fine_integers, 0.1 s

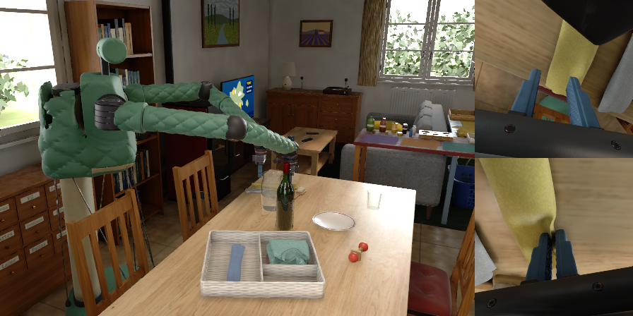R 987 -133 15, -1 -2 -100, 42 91 -2, 7. L 843 -51 64, -1 -4 -100, -43 -90 4, 33. Base. Camera 171 -2037 811, 25 92 -30, 97 -26 0
98687,-13299,1494,-6829,-30642,386,692,84330,-5140,6352,30265,-6766,-71,3272,0,0,0

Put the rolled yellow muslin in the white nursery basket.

98533,-13513,1283,-6827,-30621,389,496,84340,-5138,6347,30267,-6767,-75,3272,0,-7,-3
